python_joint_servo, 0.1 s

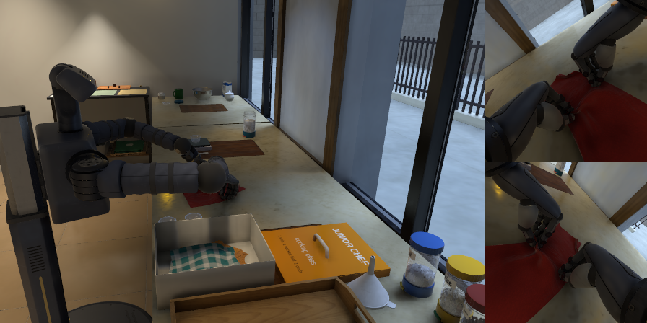R joints 91 28 -105 93 66 -39 51, 590 -4 16, -4 16 -99, 86 50 5, 0, tips 15 42 125, 22 50 125, 5 46 124, -12 48 122, -28 51 109. L joints 80 43 -92 104 54 -51 60, 580 93 16, 0 -18 -98, -96 28 -5, 0, tips 16 -35 125, 22 -50 125, 3 -49 125, -13 -46 121, -28 -49 109. Torso joints 560. Base. Camera -43 -1274 707, 46 81 -35, 87 -49 1
right.servo_j([1.588, 0.490, -1.838, 1.624, 1.154, -0.688, 0.894])
right.gripper.move(0.000)
right.move_thumb(0.015, 0.042, 0.125)
right.move_index(0.022, 0.050, 0.125)
right.move_middle(0.005, 0.046, 0.124)
right.move_ring(-0.012, 0.048, 0.122)
right.move_little(-0.028, 0.051, 0.109)
left.servo_j([1.404, 0.745, -1.605, 1.811, 0.938, -0.887, 1.045])
left.gripper.move(0.000)
left.move_thumb(0.016, -0.035, 0.125)
left.move_index(0.022, -0.050, 0.125)
left.move_middle(0.003, -0.049, 0.125)
left.move_ring(-0.013, -0.046, 0.121)
left.move_little(-0.028, -0.049, 0.109)
torso.move(0.560)
base.move(0.000, 0.000, 0.000)

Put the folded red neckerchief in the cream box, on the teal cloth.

right.servo_j([1.596, 0.489, -1.838, 1.620, 1.173, -0.687, 0.862])
right.gripper.move(0.008)
right.move_thumb(0.015, 0.037, 0.125)
right.move_index(0.022, 0.058, 0.126)
right.move_middle(0.004, 0.059, 0.126)
right.move_ring(-0.012, 0.057, 0.122)
right.move_little(-0.028, 0.059, 0.109)
left.servo_j([1.397, 0.744, -1.608, 1.805, 0.935, -0.881, 1.045])
left.move_thumb(0.016, -0.052, 0.119)
left.move_index(0.020, -0.040, 0.122)
left.move_middle(0.004, -0.046, 0.123)
left.move_ring(-0.013, -0.047, 0.122)
